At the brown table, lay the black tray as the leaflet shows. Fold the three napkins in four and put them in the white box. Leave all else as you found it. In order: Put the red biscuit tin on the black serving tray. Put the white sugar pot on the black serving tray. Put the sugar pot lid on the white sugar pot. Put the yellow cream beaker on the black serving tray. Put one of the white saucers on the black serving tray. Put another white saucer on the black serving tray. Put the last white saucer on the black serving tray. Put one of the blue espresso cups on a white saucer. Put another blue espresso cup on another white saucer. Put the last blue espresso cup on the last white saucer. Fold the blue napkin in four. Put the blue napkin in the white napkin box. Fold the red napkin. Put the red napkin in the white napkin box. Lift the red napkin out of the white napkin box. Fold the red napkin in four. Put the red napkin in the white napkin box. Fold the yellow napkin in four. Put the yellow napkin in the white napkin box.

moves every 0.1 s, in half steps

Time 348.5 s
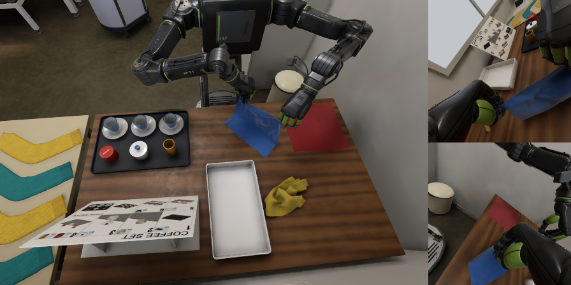C563 R531663386501600500600499501000t516543623i521555626m504552624r488549622l472551609e435636395 L567654351503599490569505572000t515456623i522446626m504450624r487453622l472451610e634619426

R517524521 L516524519
R517524521 L516524519
R516524519 L515522522
R516522519 L515522522
R517524521501500502500 L517522521
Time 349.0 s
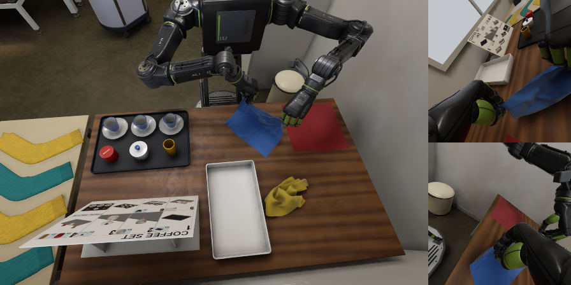C563 R536670391501600500600499501000t516543623i521555626m504552624r488549622l472551609e439640394 L572661356503599490569505572000t515456623i522446626m504450624r487453622l472451610e639623431

R516524519 L516522519
R516520518 L516520518
R512518515 L513518516
R510514513498500501500 L508514514
R504508511 L506508509
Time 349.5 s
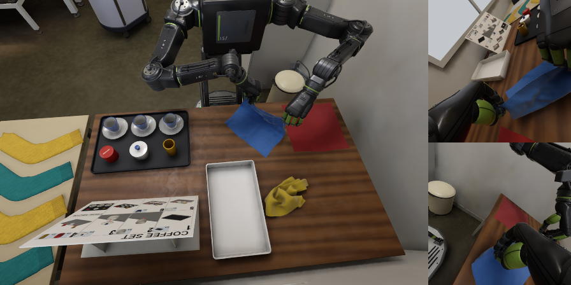C563 R540675395500600500600500501000t516543623i521555626m504552624r488549622l472551609e442642394 L576667360503599490569505572000t515456623i522446626m504450624r487453622l472451610e643626437

R503504507 L502504506
hold
L499498503
L499498503
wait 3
R496498501
L496496501
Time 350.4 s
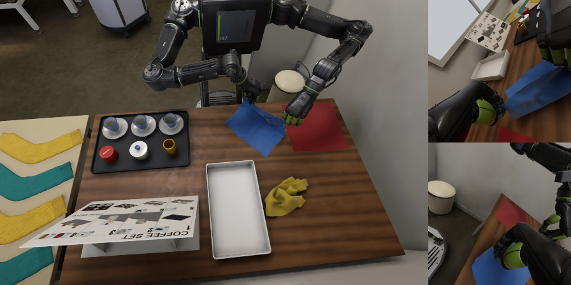C563 R540676396500600500600500501000t516543623i521555626m504552624r488549622l472551609e443643394 L577667360503599490569505572000t515456623i522446626m504450624r487453622l472451610e643626437

R496498501
hold
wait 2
R497500499 L496498500
R495500498 L494500496502500499500
R493500492 L490500491504500499500
